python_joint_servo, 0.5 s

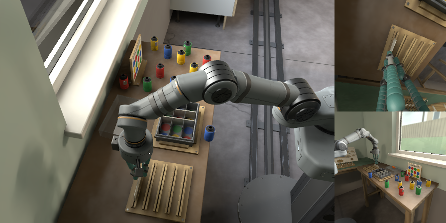R joints -20 -2 58 64 -19 69 31, 650 234 75, 0 0 -100, -47 -88 0, 21. Torso joints 740. Base. Camera 473 742 1046, 11 -63 -77, -98 -19 1
arm.servo_j([-0.347, -0.042, 1.005, 1.112, -0.334, 1.205, 0.548])
arm.gripper.move(0.021)
torso.move(0.740)
base.move(0.000, 0.000, 0.000)

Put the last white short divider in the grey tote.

arm.servo_j([-0.362, -0.038, 1.076, 1.082, -0.317, 1.145, 0.616])
